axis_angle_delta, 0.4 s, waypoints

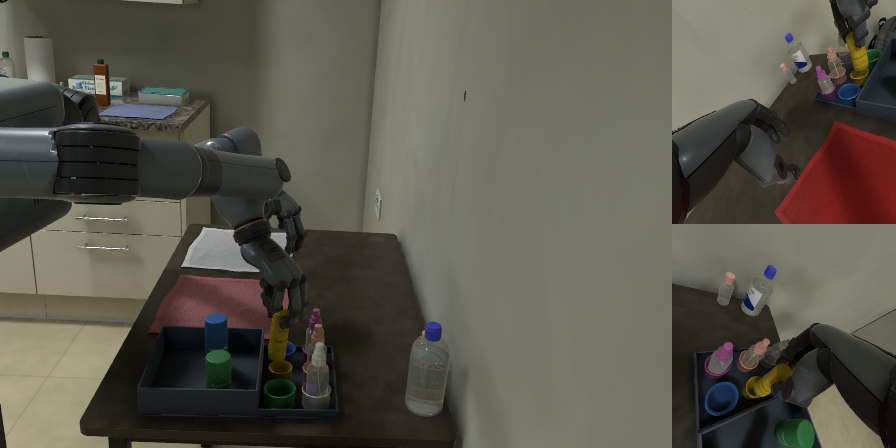R 541 68 890, -1 1 -100, 85 -52 -1, 22, tips 16 25 123, 25 65 125, 6 63 124, -13 42 57. L 460 326 906, 0 -1 -100, -97 24 0, 45, tips 17 -16 124, 26 -77 125, 6 -77 124, -13 -40 66. Base. Camera 771 -869 1420, -14 93 -35, 98 18 6

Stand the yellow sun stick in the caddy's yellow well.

right position: 0.0 0.0 -0.4; rotation: 0.47 -0.87 0.13 0.4; gripper: 0.7; thumb: 0.1 1.3 -0.3; index: -0.1 -0.8 -0.2; middle: 0.0 -0.4 -0.2; ring: 0.0 0.1 -0.1
left position: -0.1 0.0 0.0; gripper: 4.5; thumb: 0.0 0.0 0.0; index: 0.0 -0.1 0.0; middle: 0.0 0.0 0.0; ring: 0.0 0.0 -0.1
base: 0.0 0.0 0.0
